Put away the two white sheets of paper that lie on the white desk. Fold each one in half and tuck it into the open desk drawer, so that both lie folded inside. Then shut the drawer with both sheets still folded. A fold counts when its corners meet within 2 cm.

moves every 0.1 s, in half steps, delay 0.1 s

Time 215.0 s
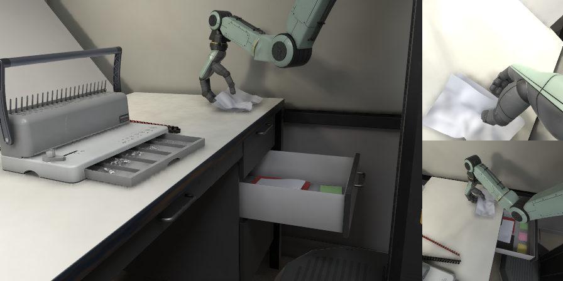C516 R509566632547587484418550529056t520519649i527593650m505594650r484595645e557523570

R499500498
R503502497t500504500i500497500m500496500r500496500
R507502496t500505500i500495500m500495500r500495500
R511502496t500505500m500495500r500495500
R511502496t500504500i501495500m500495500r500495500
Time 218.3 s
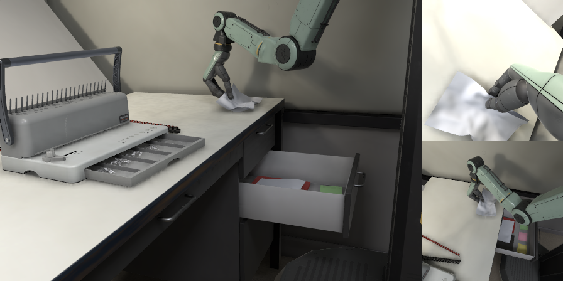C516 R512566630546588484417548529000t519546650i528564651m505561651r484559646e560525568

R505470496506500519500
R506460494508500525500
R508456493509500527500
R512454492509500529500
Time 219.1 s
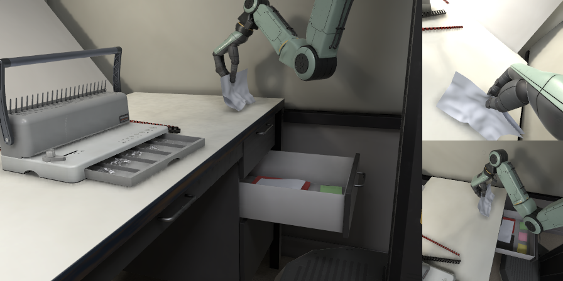C516 R516548628505600499406505534000t519546650i528564651m505561651r484559646e575532556

R520454489511500532500
R520454491511502532500
R518458492510502530500
R516464492509500527500
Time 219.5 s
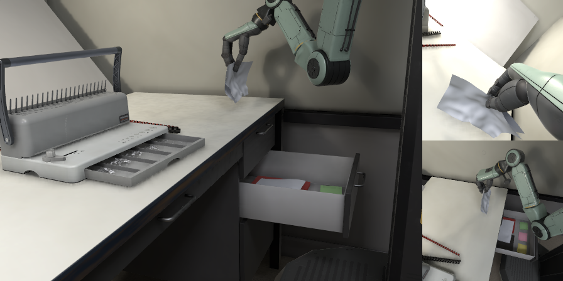C516 R519537626481598508408480534000t519546650i528564651m505561651r484559646e581535548

R511474494506500519500
R507484496504502511500
R504492499502500506500
hold
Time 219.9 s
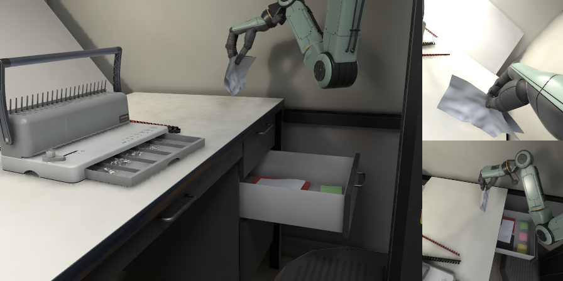C516 R520533625471595511411469533000t519546650i528564651m505561651r484559646e584536545

hold
hold
hold
R520498491500502500500
R545498483
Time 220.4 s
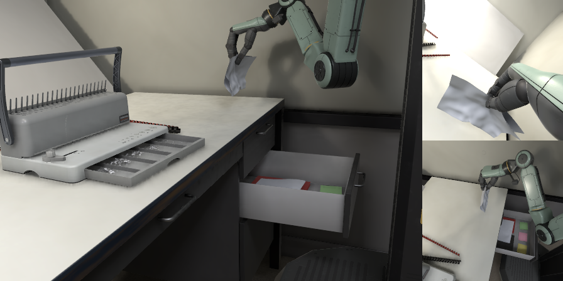C516 R521533625471595511411469533000t519546650i528564651m505561651r484559646e584536544

R567498474502504499500
R582500467504504499500
R591510462504502499500
R593522461
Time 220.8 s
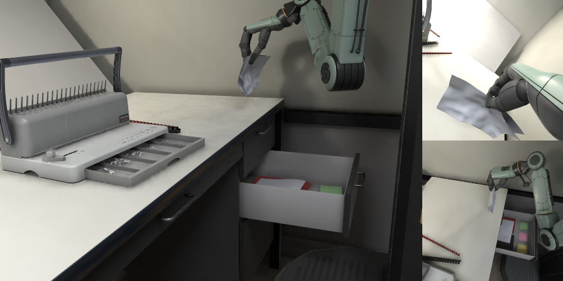C516 R537533619471595514412468535000t519546650i528564651m505561651r484559646e588537533

R590538466501500502500
R584552475501498504500
R576568481500496506500
R565580485499494509500
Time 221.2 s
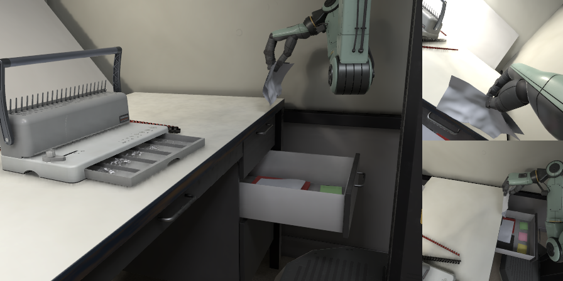C516 R556542612468593516413464533000t519546650i528564651m505561651r484559646e586537522

R557590488499496511500
R551594488500496513500
R542598482501496515500
R535598478501498516500
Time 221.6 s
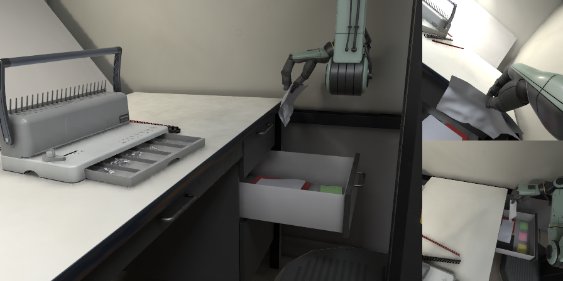C516 R567562609457589515416455530000t520547650i528564651m505561651r484559646e583536519

R527600472502500518500
R519600468504500520500
R508596466506502519500
R500592466508504516500
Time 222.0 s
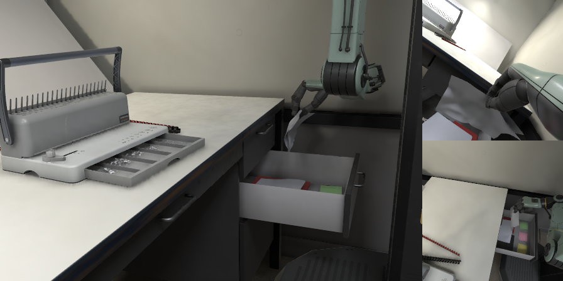C516 R572583603443580518425440528000t520547650i528564651m505561651r484559646e581536521

R494590475509508514500
R487588485508510510500
R478576497506508506500
R470560510
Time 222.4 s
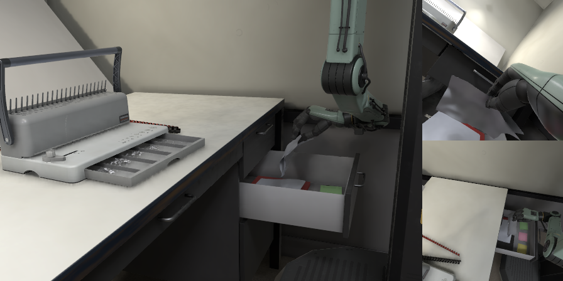C516 R569603598435571527435430528000t520547650i528564651m505561651r484559646e584537524

R465550516502500499500
R463546516503500501500
R468540512
R475532513501500502500
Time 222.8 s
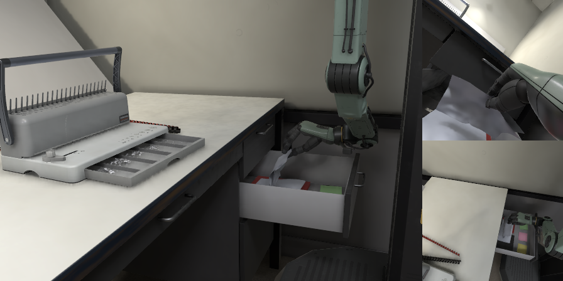C516 R561614602434570529436428527000t520547650i528564651m505561651r484559646e588537530

R485520507
hold
R500500500
hold
